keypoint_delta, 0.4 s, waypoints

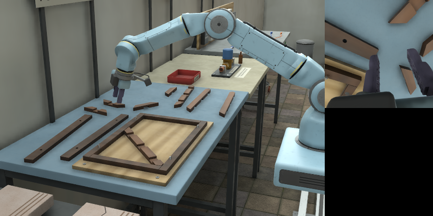R -162 457 1449, -23 97 10, -39 -19 90, 40. Base. Camera 530, 0 32 95, 100 1 0

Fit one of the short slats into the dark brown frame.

R486504586504502526461486488 B500500500
